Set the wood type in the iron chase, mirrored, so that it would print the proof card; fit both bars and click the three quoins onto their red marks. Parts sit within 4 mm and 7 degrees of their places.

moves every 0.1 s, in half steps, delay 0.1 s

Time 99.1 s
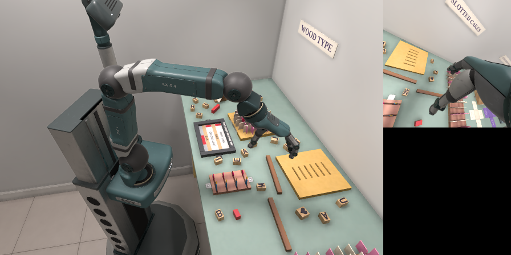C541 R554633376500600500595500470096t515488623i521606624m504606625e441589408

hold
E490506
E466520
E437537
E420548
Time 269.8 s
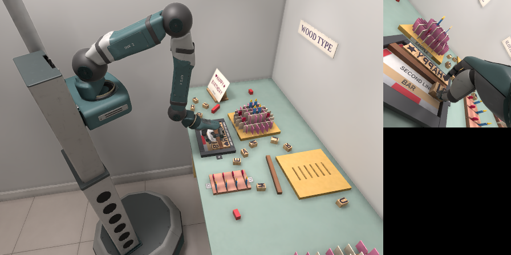C541 R520691448524597495597476506023t515520624i516573625m506544572e487558445

R580488489528526497500m500500501
R581498487528526497500
R579502486528526497500
R579502486529526495500
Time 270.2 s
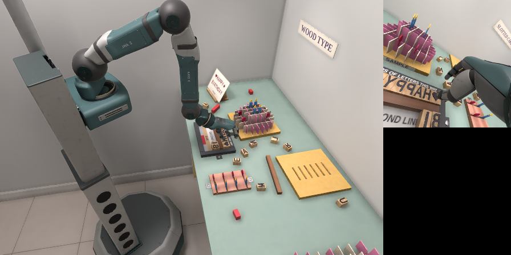C541 R537687447527596509595475484023t515520624i516573625m506543574e486556443

R581500484528526494500
R579502483528526494500
R581502484531526493500
R579504483531524493500
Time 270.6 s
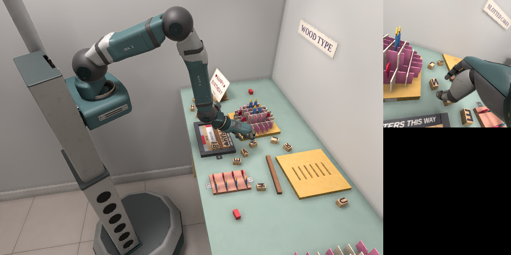C541 R554687444533591524589478461023t515520624i516573625m506544574e488561441

R580504481528524494500
R580504481529524495500
R579506480531524493500
R576508481529524492500
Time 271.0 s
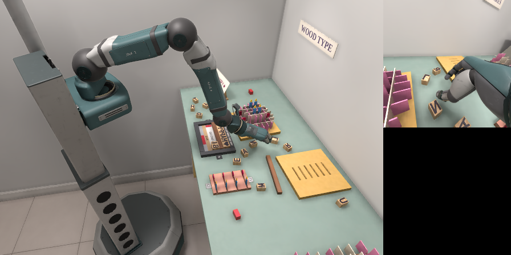C541 R572688442542583537580486441023t515520624i516573625m506544574e491569439

R570510481526520492500
R554510483519516495500
R534510489512510497500
R515508494507506498500
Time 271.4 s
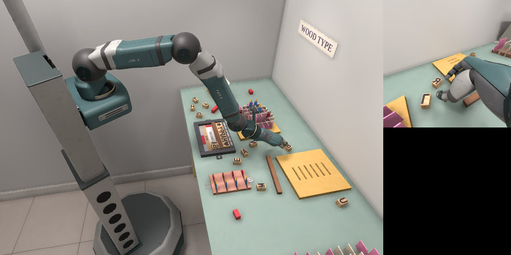C541 R587689439551573545569495428023t515520624i516573625m506544574e493579438

hold
hold
hold
R512502501
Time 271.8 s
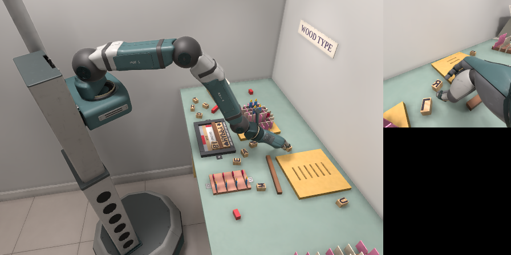C541 R589690438553571546567497426023t515520624i516573625m506544574e493582438

R522504504499498502500
R534508509
R541514509500498500500
R534524506
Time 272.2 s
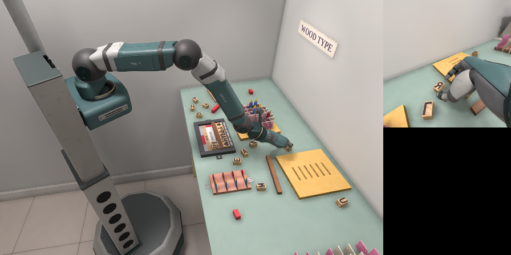C541 R594691439552572546568497427023t515520624i516573625m506544574e493585438

R520532503t500503500i500497500
R507528501498500499500t500504500i500496500
R501518498t500503500
Rt500505499i500495499m500500499
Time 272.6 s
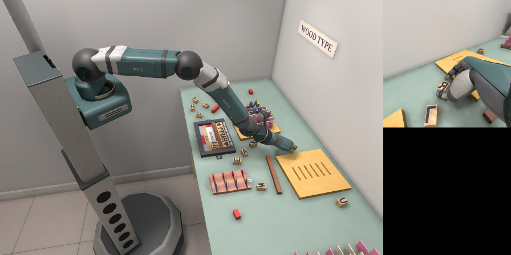C541 R599697440552572547569497428020t515523624i516571625m506544574e494595439

R500502500500500500500t501512497i501488497m500500497
R500500500t501518495i502483495
Rm500500497
R500502500t501515496i502485496m500500497
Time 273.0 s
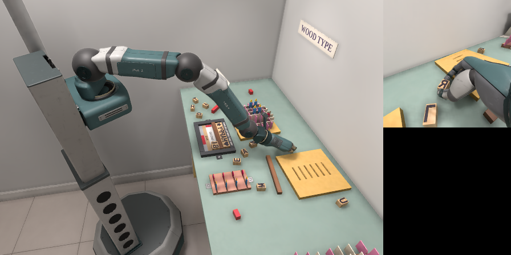C541 R599698440552572546569497428015t516526623i516568625m506544572e494596439

Rt501514497i501486497m500500497
R500502500496496505500t501512497i501487497m500500497
R502502501490492510500t501511498i501488497m500500497
R504500501483486515500t501508499i502491498m500500497
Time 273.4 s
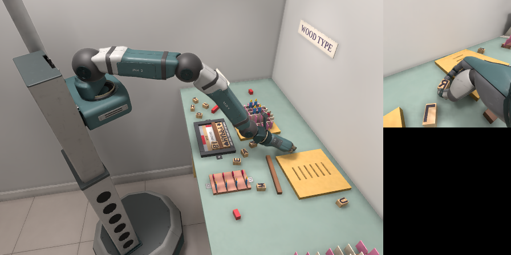C541 R599698440551573546570497428015t515526623i515568625m506544568e494596439

R504500501478482518500t500505499i501494499m500500497
R503500502477478520500t499504499i500496499m500501498
R503500502475478519500t499503500i500498500
R505498504476476517500t499502500m500500501
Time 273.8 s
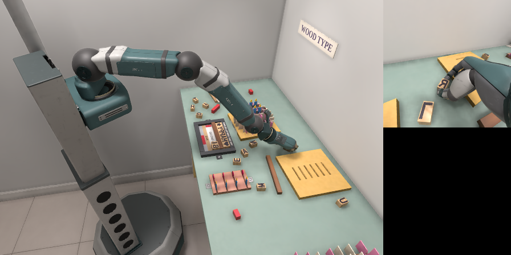C541 R599699440538583541577496436016t516525624i516568625m507544565e494595439

R505498504476476514500t499501500i500499500m500500503
R505498504477474513500m500499504
R505498504476474512500t500501500i500499500m500500504
R505498504477472510500t500500499m500500503
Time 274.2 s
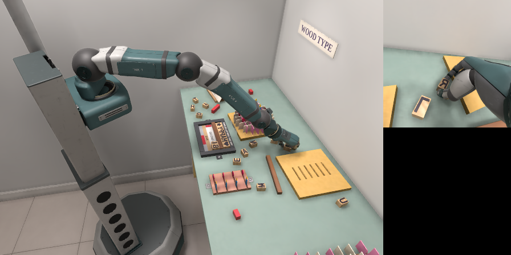C541 R599699440521593530587496452017t515525624i515569625m506544566e494596440

R504498505477472510500m500500503
R502500504477472507500t500502500i500498500
R502500504478472506500
R502498504476472504500t500505500i500495499
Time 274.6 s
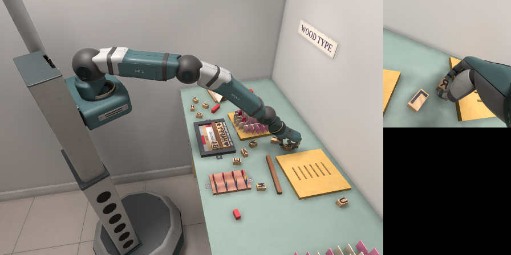C541 R599699440508599515596496474017t515524624i515569626m507544570e494599441

R502500504478470503500t500504500i500496499m500500499
R501500506478470503500
R499502504479472501500t500503499
R500500503481476498500t500502499
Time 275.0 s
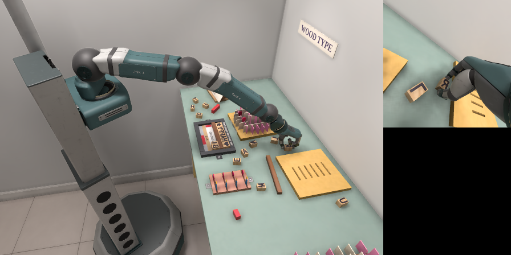C541 R599699441504600501600496493016t515525625i515569625m507544570e493601442

R500500503486480499500i501498500m500500501
Rt500502500
R499500502497496500500
Rm500500501
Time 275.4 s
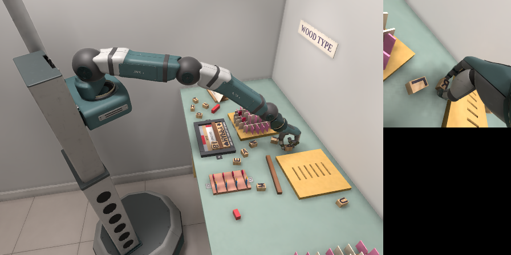C541 R600699441505599489599496511017t515525624i515569626m507543570e493601442

Rt500506499i500494499
Rt501512497i501488497m500500499
Rt501519495i502482495m500500497
Rt502519495i503482494
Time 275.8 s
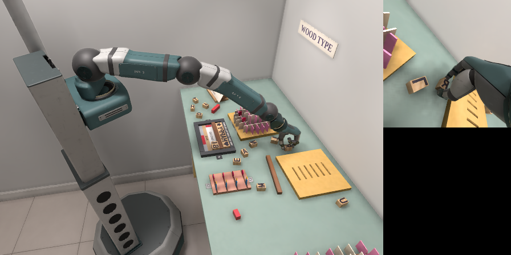C541 R599699441505599489599496511015t515526624i515568626m507543571e493601442

R500494500i503481494m500500497
R497482500m500500497
R488470503501500498500t502519495i502482495m500500497
R470458509
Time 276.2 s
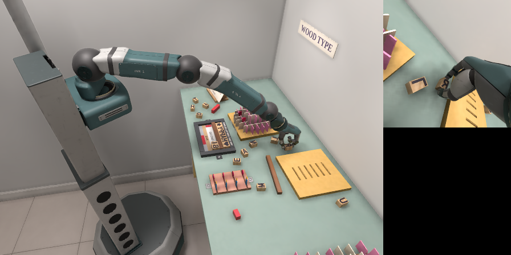C541 R599697441505599489599496511014t515526624i516567625m507544567e494599442

R448456515501500496500m500501498
R432466518501498496500
R432478516501498496500
R445488513m500501498
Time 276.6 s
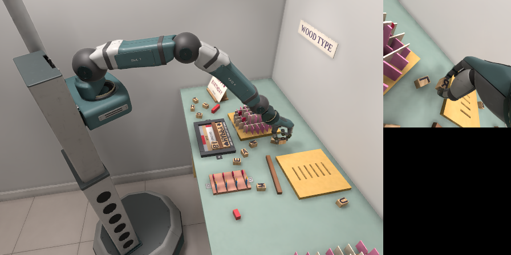C541 R589689444509599489599493512015t515526624i516567626m507544564e493578444

R464494507501500498500
R485498503
hold
hold
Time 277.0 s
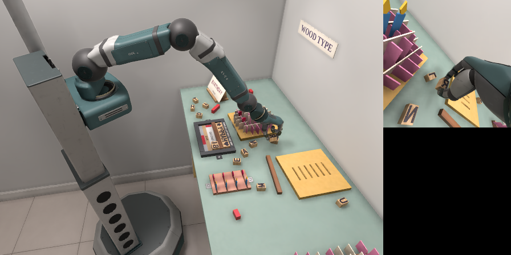C541 R581687445511599490599490512015t515526624i516567626m507545562e491570444

hold
R485500503
R467500507501500498500
R438498515502500497500t503519495
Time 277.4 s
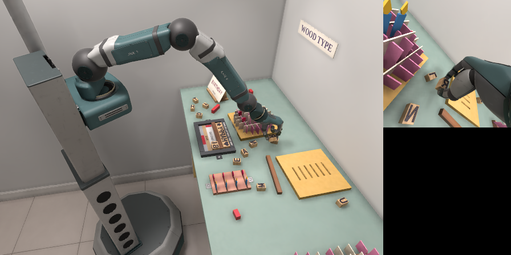C541 R581687445510599490599491512015t515526624i516567626m507545562e491569444

R411500520502500494500
R396500520503498492500
R390500521503498492500
R390500518503498492500
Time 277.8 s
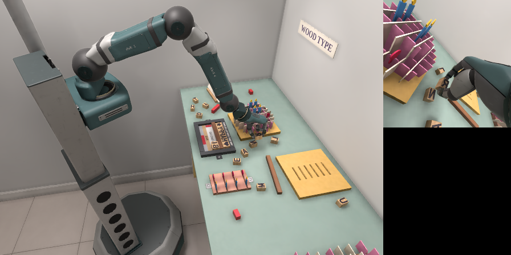C541 R563687449515599492598486512015t516527624i516567626m507545562e488560446

R391500516503498492500
R389500515503498492500
R389502515502498494500
R393502513502498494500
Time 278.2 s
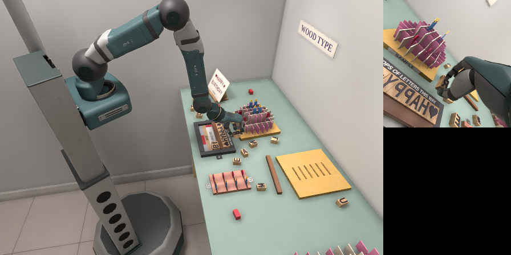C541 R540687453521598494597480513015t516527624i516568626m507545562e485554448

R401502509502498494500
R425504505504500495500
R452504503502500497500
R478502503
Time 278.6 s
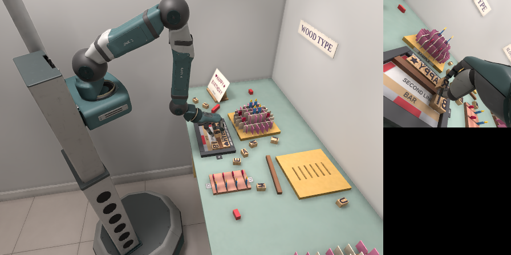C541 R521687455526597495596475513015t516527624i516568626m507545562e485555450

hold
hold
hold
hold
R496506499
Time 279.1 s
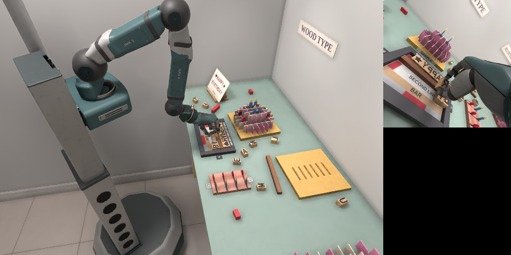C541 R517687455526596496596474513015t516527624i516568626m507545562e486556450

R492514497497498500500
R492524497
R495530496
R497528498
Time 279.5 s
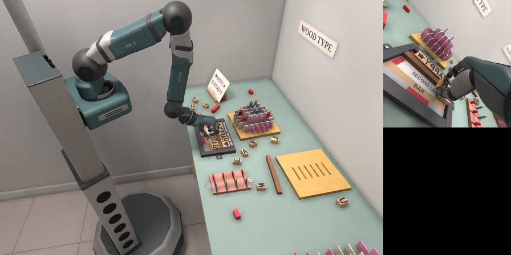C541 R516690455526596495596475514015t516527624i516568626m507545562e487559450

R501524498500500500500
R501518498t503518494i501482494
R500514497
R502508497500502500500
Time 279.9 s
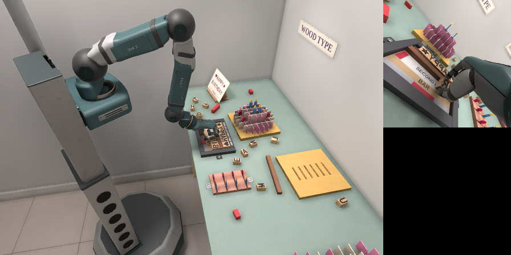C541 R515696454526596495596475514015t516527624i516567625m507545562e489565450

R504504495
R504502495
hold
hold
